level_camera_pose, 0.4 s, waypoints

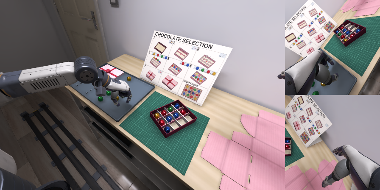R 420 211 245, 0 100 0, 27 0 96, 96, tips 15 -12 123, 21 106 124, 4 106 125, -13 107 122, -28 104 102. L -93 415 376, -1 100 -2, -88 -2 -47, 18, tips 15 -23 124, 15 -70 125, 7 -43 74, -10 -41 65, -22 -40 59. Base. Head 15 44. Camera 483, 0 70 72, 100 0 0
R605553311500600500527500596096t500500500i500500500m500500500r500500500l500500500 L477604344499600498412498453018t500500500i500500500m500500500r500500500l500500500 B500500500 E500500

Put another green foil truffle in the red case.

L445606362499600500400499502018t500499500l501501501
